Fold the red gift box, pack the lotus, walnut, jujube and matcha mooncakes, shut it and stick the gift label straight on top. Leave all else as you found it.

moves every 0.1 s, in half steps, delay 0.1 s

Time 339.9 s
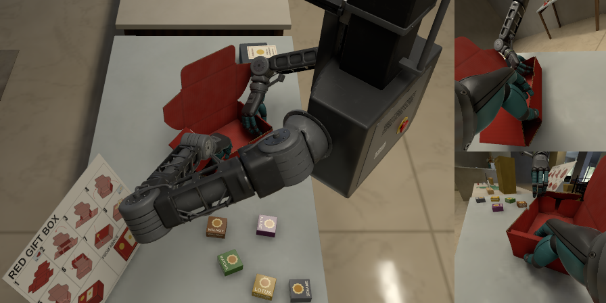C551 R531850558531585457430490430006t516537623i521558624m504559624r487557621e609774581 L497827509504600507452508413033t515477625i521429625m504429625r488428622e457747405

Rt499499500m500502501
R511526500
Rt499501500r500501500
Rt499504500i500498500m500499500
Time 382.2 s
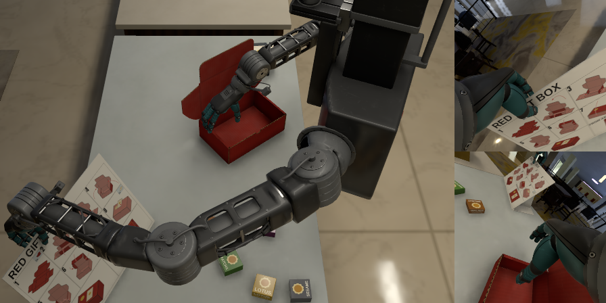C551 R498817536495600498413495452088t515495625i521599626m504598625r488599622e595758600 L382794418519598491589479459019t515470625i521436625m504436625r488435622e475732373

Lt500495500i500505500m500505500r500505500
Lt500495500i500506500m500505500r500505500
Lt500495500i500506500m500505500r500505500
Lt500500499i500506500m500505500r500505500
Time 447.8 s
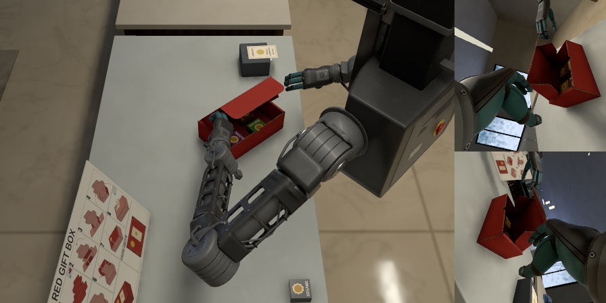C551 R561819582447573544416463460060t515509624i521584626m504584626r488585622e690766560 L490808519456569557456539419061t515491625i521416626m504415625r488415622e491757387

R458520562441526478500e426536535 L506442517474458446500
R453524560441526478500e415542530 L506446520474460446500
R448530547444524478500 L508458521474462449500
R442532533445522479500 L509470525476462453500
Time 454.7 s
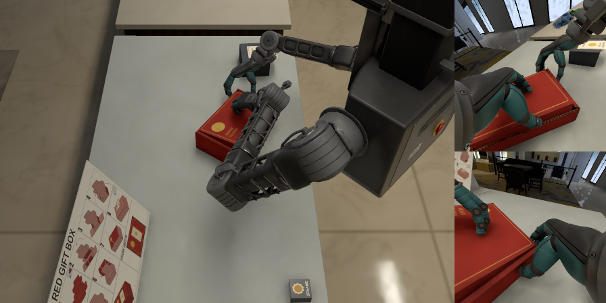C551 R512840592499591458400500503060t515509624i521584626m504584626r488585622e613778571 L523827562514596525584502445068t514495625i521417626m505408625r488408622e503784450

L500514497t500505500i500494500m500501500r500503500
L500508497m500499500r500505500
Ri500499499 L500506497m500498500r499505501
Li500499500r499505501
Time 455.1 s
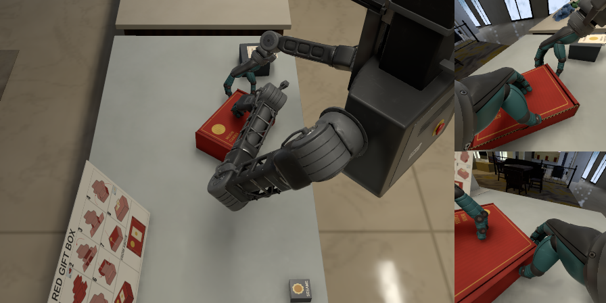C551 R512840592499591458400500503060t515509624i521584626m504584626r488585622e613778571 L523830561519596521584496445063t515492625i521414626m504414625r488409621e504784451

Lr499505501
Lr499505500
Rt500499500i500502501 Lr499505500
Rt500495501i501507502m500503500r500495499 Lr499505500
Rt500488501i501510502m501510501r500477491
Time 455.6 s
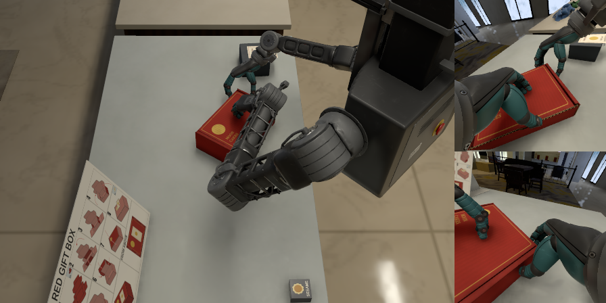C551 R513840592499591458400500503061t515509624i521585625m504585626r488585622e613778571 L523830561519596521584496445067t515494625i521413626m504412625r488412621e504784451

Rt500483499i502516499m502517500r501458469 Lr499504501
Rt500485498i502514498m502517500r502464453
Ri502510498m501512499r501482461 Lr499502501
Rt500496499i501504499r501496480
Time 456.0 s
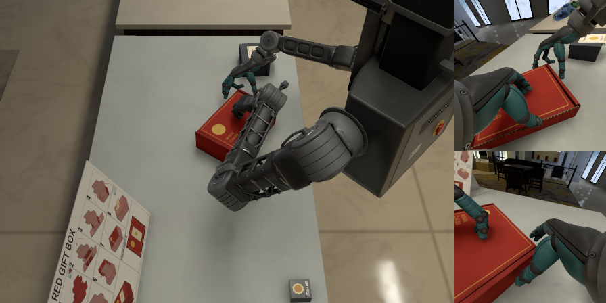C551 R512840592499591458400500503095t515492624i523602625m506601626r489543590e613778571 L523830561519596521584496446067t515494625i521413626m504412625r487414622e504784451

Rr501499493 Lr500501500
Rr501500495 Lr499500500
R500498506t500510501i500489501m500489500r500501496 L501492499t500496500i500504500m500505500r500505500
R497496521t500511501i500488501m500488500 L501464499r500505500
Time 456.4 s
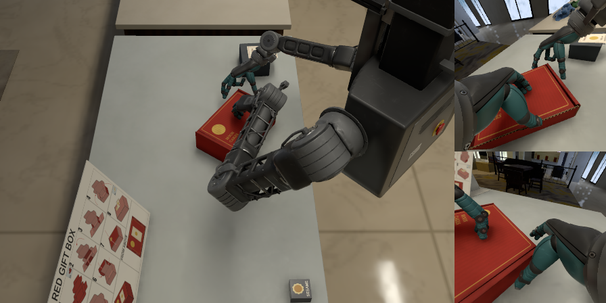C551 R512840592499591458400500503096t515488623i524606624m506607625r490539568e613778571 L524830561519596521584496446067t515494625i521413626m504412625r487414622e504784451

R494482530t500514501i500488500m500489500 L497440503501502499500t500496500i500504500m500505500r501505500
R494462527t500512500i500489500m500488500 L492440506499506499500t500496500i500504500m500505500r500505500
R499446521t500512500i500488500m500488500 L485446508499512499500t500496500i500505500m500505500r500505500
R502434518t500512500i500488500m500488500 L481450512499520499500t500496500i500505500m500505500r500505500e469470507
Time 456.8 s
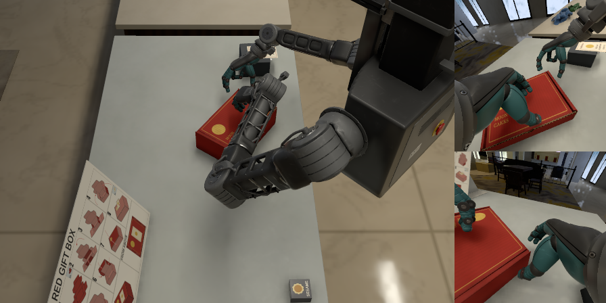C551 R512835598498591458400500503067t515506625i524587626m506589626r490540566e610775573 L523819561520596520582494443055t515489625i521418626m504419625r487421622e502782451

R507430525503500500500t500511500i500488500m500488500 L471454517497528500500t500496500i500505500m500505500r500506500
R514434541507502504500t500510500i500495500m500489500 L465454522497534500500t500496500i500505500m500505500r500506500
R533440561513506509500t500502500i500495500m500495500 L461458524497540500500t500496500i500506500m500505500r500506500
R557446577519508518500t500502500i500497500m500497500 L460460526496544499500t500496500i500506500m500505500r500506500
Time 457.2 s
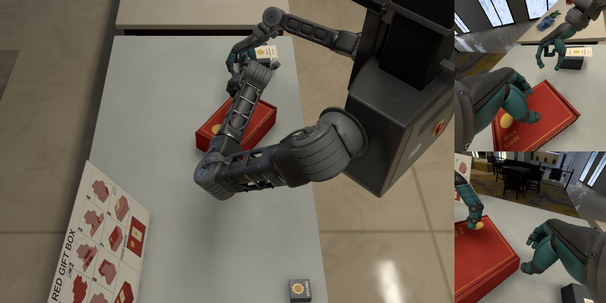C551 R514820605496592461400497504041t515519625i524575626m506574626r490540566e614772577 L517809565524596513568493427044t515484625i521425626m504426625r487429622e495775453

R573446595526510525500i500498500 L456462527494546500500t500495500i500506500m500505500r500506500
R585448609534510529500t501511498i499495499m500494498r500500498e598496518 L453462530496548502500t499495500i500506500m500505500r500506500
R593450617538510533500t500503499i500498499m500498499r501500500 L453464530497548500500t499495500i500506500m500505500r500506500
R599454622539508534500t499500500i500501500m500501500r500500501 L453466530497548500500t500495500i500506500m500505500r500506500
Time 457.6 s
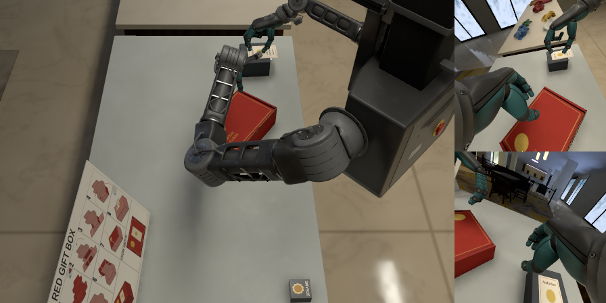C551 R526810623480596479402481508035t515522624i524572625m506571625r490540565e632772581 L509802570526597503543491410033t515479625i521432626m504432625r487435622e489766457

R601458621539504534500t499497501i500502501r500500501 L457468528497548503500t500494500i500506500m500505500r500506500
R596460617539502534500t500498501 L460470526497544503500t500494500i500506500m500505500r500506500
R586464607537500531500 L464472524499540501500t500494500i500506500m500505500r500506499
R574470594533500526500 L468474520499534501500t500494500i500507500m500505500r500506499
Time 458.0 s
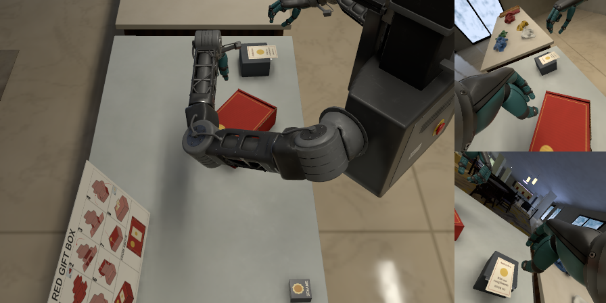C551 R549800653453588510412453501035t515522624i523572626m506572625r490540566e646772581 L498795576523597491507489401017t515472625i521440626m504439625r487444622e488757465

R553476569523498519500 L476480514500524503500t500494500i500507500m500505500r500504500
R527488533512498508500 L489490506499512501500t500494500i500506500m500505500
R507498507504500501500 L497500500499504501500t500494500i500504499m500506500
Lt500494500m500505500
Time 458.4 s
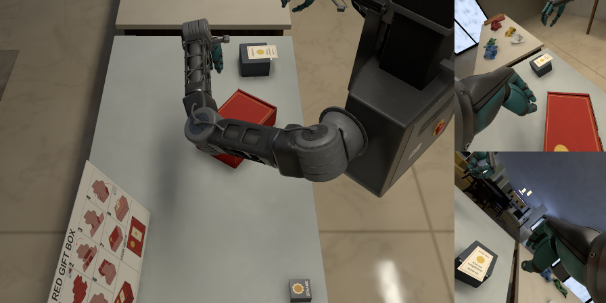C551 R558795666444580521418444493036t515521625i523572626m506572625r490540566e646771582 L494791578521597487492488401005t515465625i521447626m504444626r487449622e489752472

L500500500t500494500
Lt500495499i501500500m500502499
Lt501494498m500502499
L500500503
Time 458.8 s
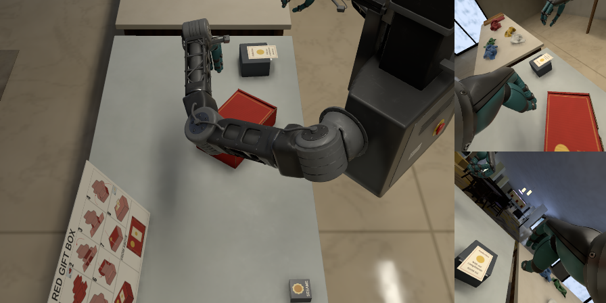C551 R558795665444580522417444493036t515521625i523572626m506572625r490540566e646771581 L494791578520597487492488401000t515462625i521451625m504449625r487449622e489752472

R497500500 L502498507
L503498508t500496499i499500500
hold
Lt500495498i500501499
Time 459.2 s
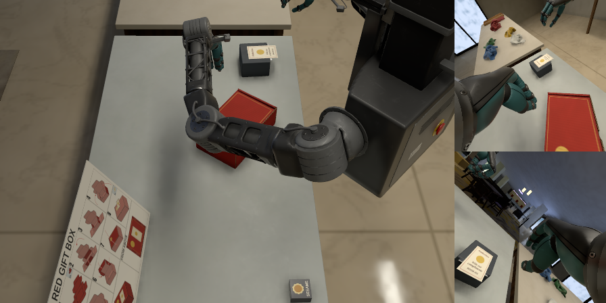C551 R557795666444580522417444493036t515521625i523572626m506572625r490540566e646771581 L495791580520597487492488401000t515461625i521450625m504451625r487449622e490752473

hold
hold
hold
R500506500e501504501 L500506500t501494499e496502499
R500520500e501518501 L500518500e496516499
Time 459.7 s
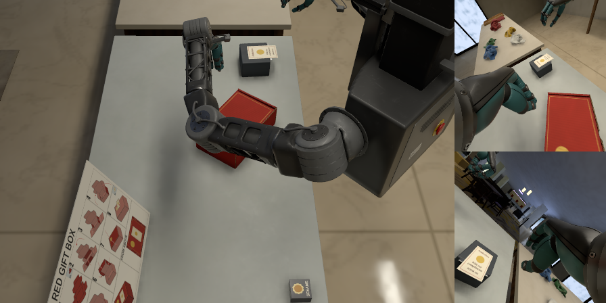C551 R557795665444580522417444493036t515521625i523572626m506572625r490540566e646771581 L495791579520597487492488401000t514461624i521452625m504451625r487449622e490752473

R500536500e501534501 L499534499t501495499i500499500e499534499
R500548500e499544499 L500548500t501497499e501546499
R500556500e496546499 L500556500i500498500e503550500
R500550500e499544499 L500552500e501546499
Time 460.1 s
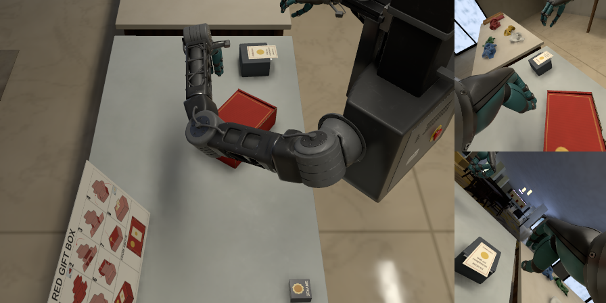C551 R557802666444580522417444493036t515521625i523572626m506572625r490540566e646777582 L495798579520597487492488401000t514461625i521452625m504451625r487449622e489758473

R500542500e500542500 L500544500t501496498e499542499
R500540500e500542500 L500540500i500499500e499542499
R500540500e500542500 L500538500t501495498e500542500
R500530500e504538501 L500528500t501494499e497536500
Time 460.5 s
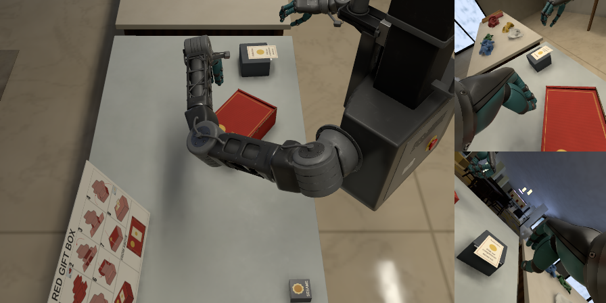C551 R557813666444580522417444493036t515521625i523572626m506572625r490540566e645787581 L495808579520597487492488401000t514461624i521452625m504451625r487449622e490767473

Re504522501 L500512500e497520500
R500500500
Lt501496498
hold
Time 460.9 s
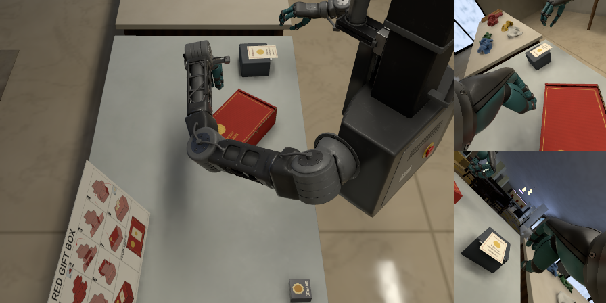C551 R557816665444580522417444493036t515521625i523572626m506572625r490540566e646792582 L495812579520597487492488401000t514461625i521452625m504451625r487449622e489772473

hold
R501522490497500509500 Lt501495499
R499540480496500519500
R500556470498500526500
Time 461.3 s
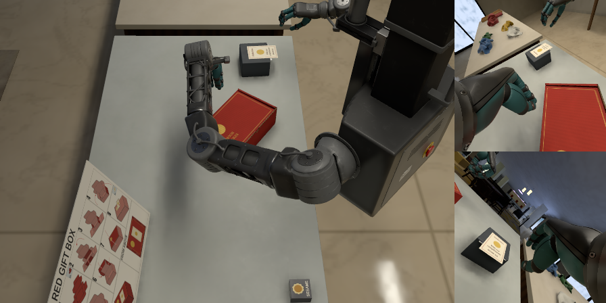C551 R557817665442579521419442494036t515521625i523572626m506572625r490540566e646793581 L495812580520597487492488401000t514461624i521452625m504451625r487449622e489772473

R500558470500500527500
R500556473500500527500
R498548476498500526500 Lt500496498
R495540476498500523500
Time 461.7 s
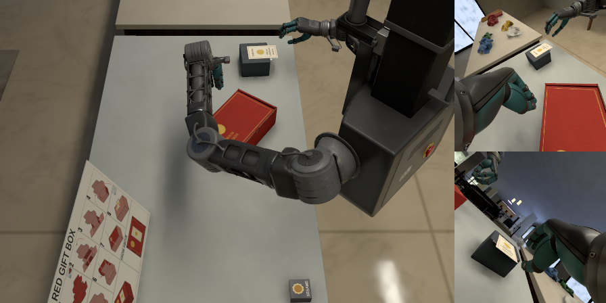C551 R557828659428567520431428494036t515521625i523572626m506572625r490540566e642801573 L495812579520597487492488401000t514461624i521452625m504451625r487449622e489772473

R489532479498500520500 Li501498500
R485524484498500517500 Li501498500
R480518489498500514500
R470514491499498510500 Li500498500
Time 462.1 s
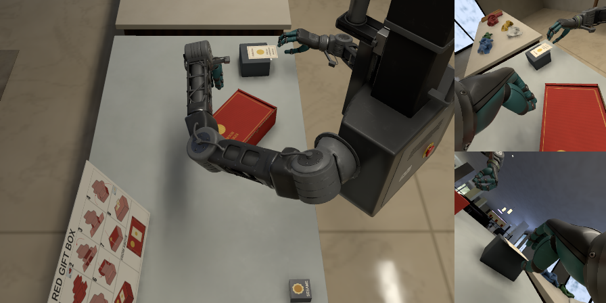C551 R555835654419556519443418496036t515521625i523572626m506572625r490540566e637805570 L495812579520597487492488401000t514461624i521452625m504451625r487449622e489772473

R463510496500500506500 Li500498500
R467504497500500503500
R479502499
R490502499
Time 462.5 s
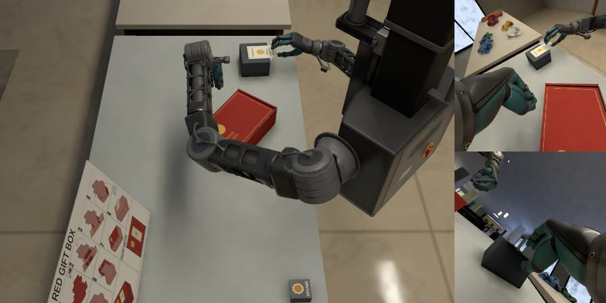C551 R548837653416551519447415496036t515521625i523572626m506572625r490540566e630804570 L494812579520597487492488401000t514461624i521452625m504451625r487449622e489772473

hold
hold
hold
Rt500506500i500494500m500496501
hold
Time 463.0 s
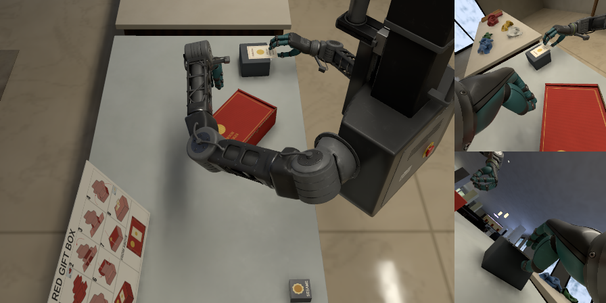C551 R546837653416551519447415496036t515521625i523572626m506572625r490540566e629803571 L495812579520597487492488401000t514461624i521452625m504451625r487449622e489772473

Rt500506500i500494500m500495500
Rt500505500i500494500m500494500
Rt500505500i500494500m500494500
Rt500505500i500493500m500494500
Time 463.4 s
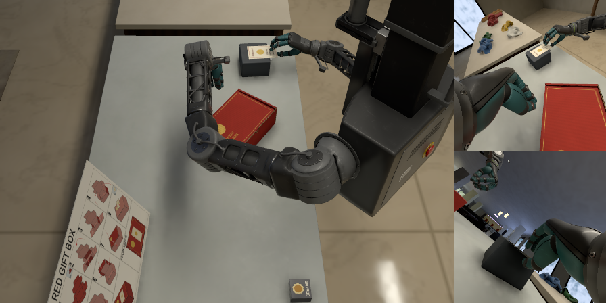C551 R546837653416551519447415496023t515528625i523565626m506567626r490540566e629803571 L495812579520597487492488401000t514461624i521452625m504451625r487449622e489772473

Rt500505500i500493500m500494500
Rt500505500i500493500m500494500
Rt500505499i500493499m500494499
Rt500505499i500494499m500494499
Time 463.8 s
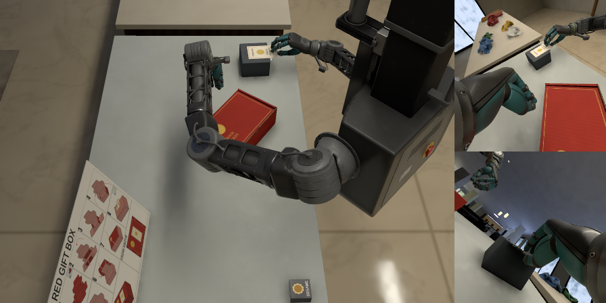C551 R547837653416551519447415496009t515534625i524557626m506559626r490540566e629803571 L495812579520597487492488401000t514461624i521452625m504451625r487449622e489772473

Rt500503500i500498500m500494500
Rt500502500i499497499m500500499
Rt500507497i498494497m500499498r500500498
Rt501512495i498492496m500497497r500500497
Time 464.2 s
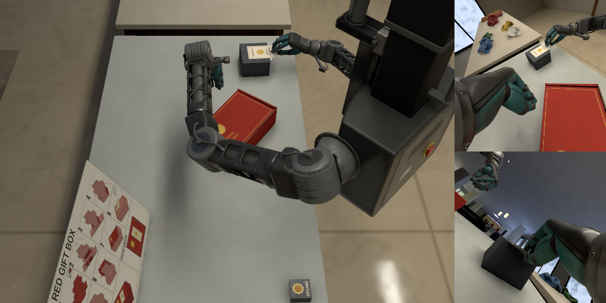C551 R547837653416551519447415496001t515537625i524554626m506552625r490540566e629803571 L495812579520597487492488401000t514461624i521452625m504451625r487449622e489772473

R499498499500500497500t501513495i498491496m500496498r500500497
R497494500501500493500t501511496r500500497
R494490500502500489500i498491497r500500497
R492484500501500484500r500500497
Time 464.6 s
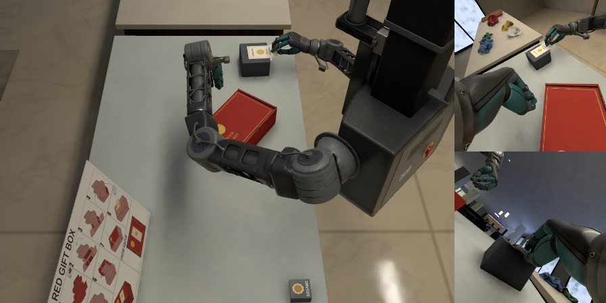C551 R546836653417553519445416496000t515540623i524553625m506552623r490540562e630804570 L495812579520597487492488401000t514461624i521452625m504451625r487449622e489772473

R489478498501500482500r500500497
R486474498501500479500m499496499r500501497
R484472499502500477500m499496498e531492510
R483466498503500476500t502510497r500501498
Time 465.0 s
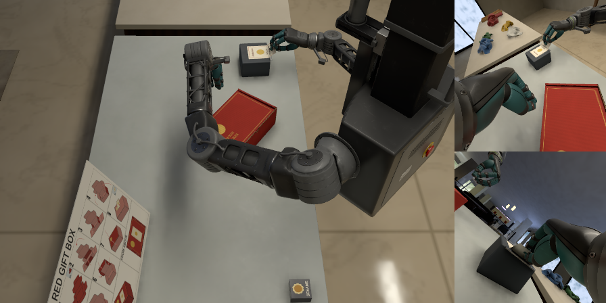C551 R544833653425563519435424495000t515540623i524551625m506552624r490541558e634804570 L495812579520597487492488401000t514461624i521452625m504451625r487449622e489772473

R482462499502500477500
R479462499502500480500
R477462498502500483500m500495498r500501499
R477462498501500487500
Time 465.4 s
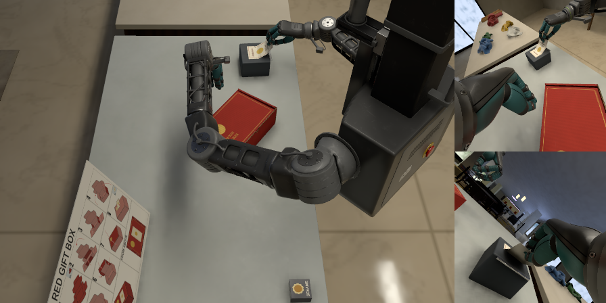C551 R541826652436574521423436494000t515540623i524551625m506552624r490542557e640801574 L495812579520597487492488401000t514461624i521452625m504451625r487449622e489772473

R482460499500500492500
R483460498
R486464498499500501500
R490464499499500507500
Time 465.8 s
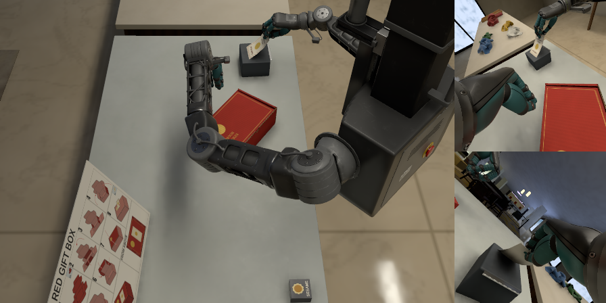C551 R537818652442578521419442494000t515540623i524551625m506552624r490543556e640797577 L495812579520597487492488401000t514461624i521452625m504451625r487449622e489772473

R499462501500500511500
R506456500499498516500
R506464500499498513500
R503482500499500507500m500494497
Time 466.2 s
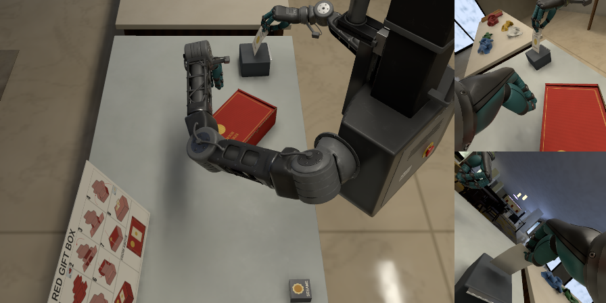C551 R536809652436574520424436494000t515540623i524551625m506552624r490543556e640797577 L495812579520597487492488401000t514461624i521452625m504451625r487449622e489772473

hold
hold
hold
R483492474498510487500
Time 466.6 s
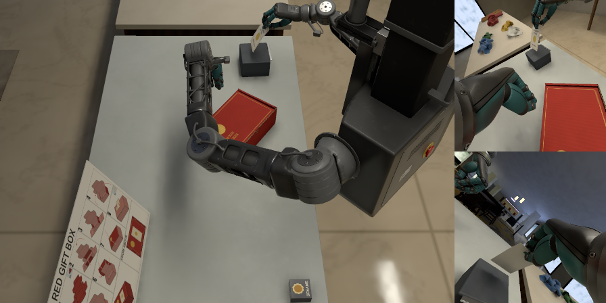C551 R536807652434572520426433494000t515540623i524551625m507552624r490543556e640798577 L495812579520597487492488401000t514461624i521452625m504451625r487449622e489772473

R467484447498520473500
R459482432496524469500
R459482432493524469500
R456478427490526466500
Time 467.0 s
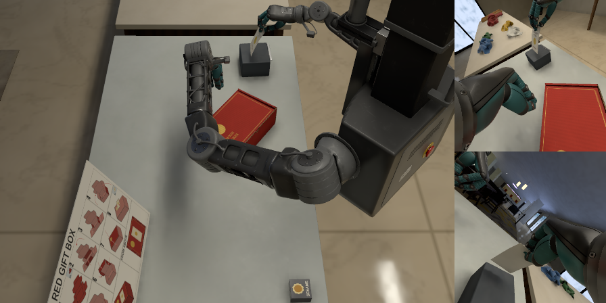C551 R531805643448581525416445504000t515540623i524551625m507552624r490543556e646795579 L495812579520597487492488401000t514461624i521452625m504451625r487449622e489772473

R452476417490530464500
R451478408489534465500
R456480404489534471500 Li500499500
R465484402492532479500
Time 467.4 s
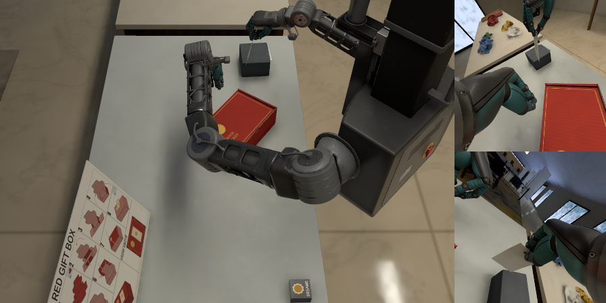C551 R522801625475593527408468524000t515540623i524551625m507552624r490543556e637793581 L495812579520597487492488401000t514461624i521452625m504451625r487449622e489772473

R478492400498528493500
R488502393505524510500t502509497m499494496
R491508380514520526500
R495510373524518539500
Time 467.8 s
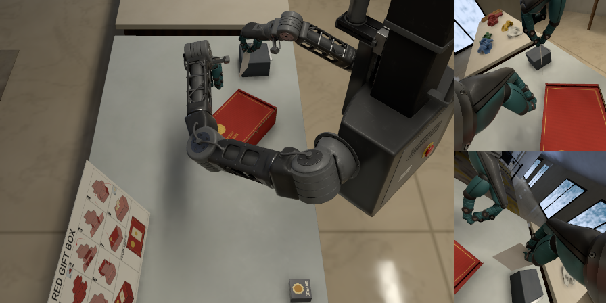C551 R517798604486595529414474544000t515540623i524551625m506551624r490543556e627798576 L494812580520597487492488401000t514461624i521452625m504451625r487449622e489772473

R497510374530516544500e534562425
R499512381533514547500e534554425
R497514391534512545500
R498516400535510541500
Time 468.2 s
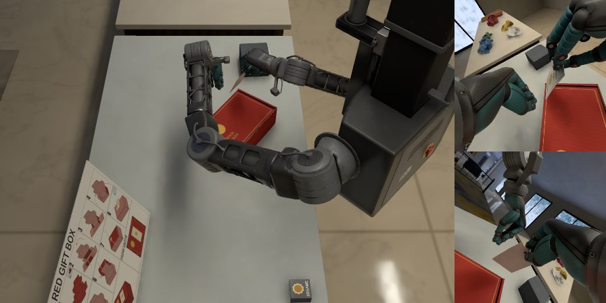C551 R516799581466582546430445546000t515540623i524551625m506551623r490543556e633811561 L495812579520597487492488401000t514461624i521452625m504451625r487449622e489772473

R497516421531506531500
R497518448523504522500 Li501498500
R498524479513502512500 L500500503
R498530493
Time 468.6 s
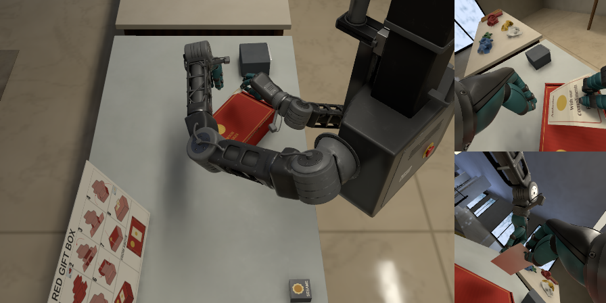C551 R515801561449556565452419533000t515540623i524551625m506551623r490543556e636817548 L495812579520597487492488401000t514461624i521452625m504451625r487449622e489772473

R500534500 Li500498500
R500532500 Li500498500
R500520500 Li500498500
Li500498500
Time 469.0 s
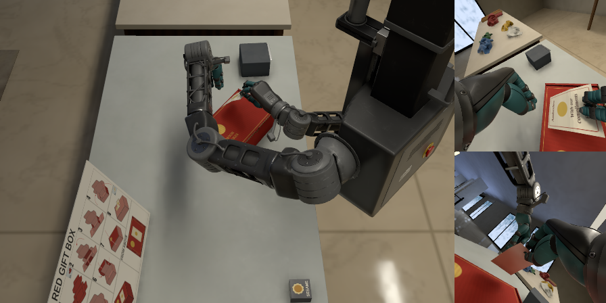C551 R515808560448554566454417532000t515540623i524551625m506551623r490543556e638818547 L495812579520597487492488401000t514461624i522452625m504451625r487449622e489772473

R500502503
hold
R500500500
hold
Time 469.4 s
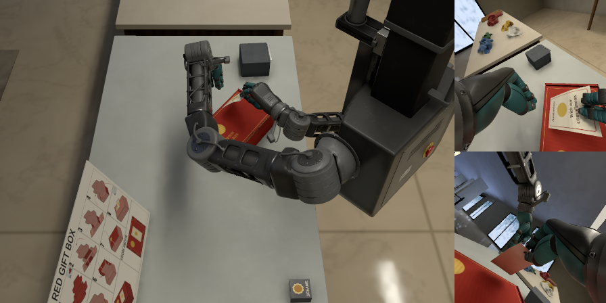C551 R515809561448554566454417532000t515540623i524551625m506551623r490543556e638818547 L495812579520597487492488401000t514461624i521452625m504451625r487449622e489772473

hold
hold
hold
R498512493500498500500
R495526487500496500500
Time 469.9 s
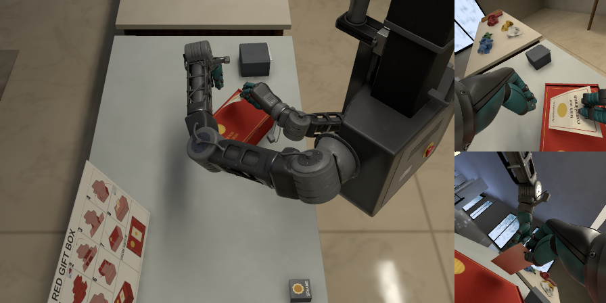C551 R515809560448554566454417532000t515540623i524551625m506551623r490543556e638818546 L495812579520597487492488401000t514461624i521452625m504451625r487449622e489772473

R498532490501498501500
R503530494503498503500e506498503
R508528494503500503500e510498504
R515528492502500504500
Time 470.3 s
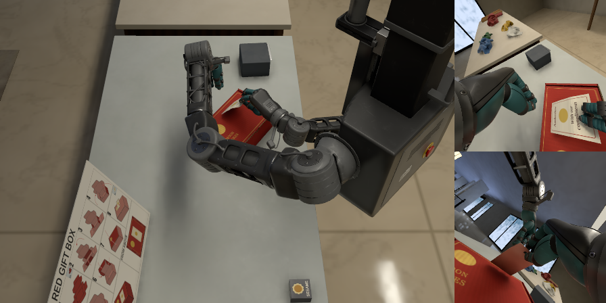C551 R514815558447553566454416530000t515540623i524551625m506551623r490543556e639818546 L495812579520597487492488401000t514461624i521452625m504451625r487449622e489772473

R518530487502500504500
R518532487504500504500
R515532490504500504500
R514532491502500504500
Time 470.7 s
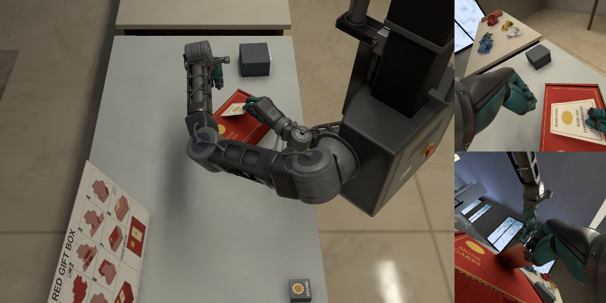C551 R518821556445550567457415529000t515540623i524551625m506551623r490543556e643818545 L495812579520597487492488401000t514461624i521452625m504451625r487449622e489772473

R512528492502500504500
R510522495503500503500
R504512498
Ri498494498m499493496
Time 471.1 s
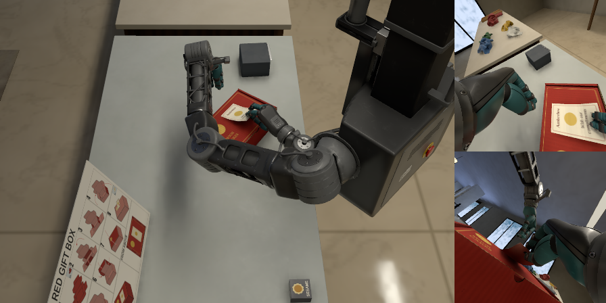C551 R520827554444547568459413527000t515540623i524551625m506551623r490543556e645818545 L495812579520597487492488401000t514461624i521452625m504451625r487449622e489772473

hold
hold
hold
R500500500 Li501498500
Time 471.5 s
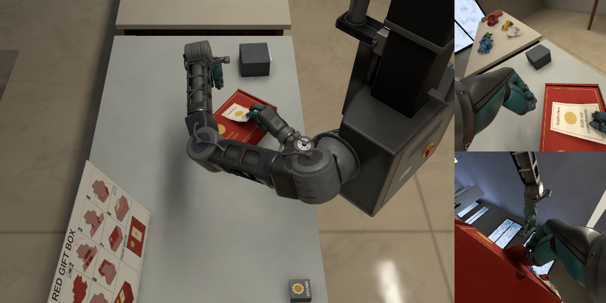C551 R520827554444547568459413527000t515540623i523551626m505551623r490543556e645818545 L495812579520597487492488401000t514461624i521452625m504451625r487449622e489772473

hold
R500500503
hold
hold
hold
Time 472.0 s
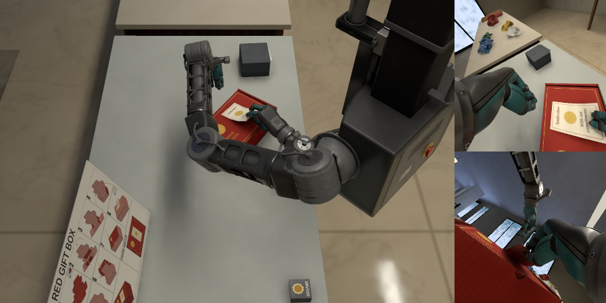C551 R520827555444547568459413527000t515540623i523551626m505551623r490543556e645818545 L495812579520597487492488401000t514461624i522452625m504451625r487449622e489772473

R500500500500498500500
R501500501500496500500
R500500503500496500500
R500500503500494500500
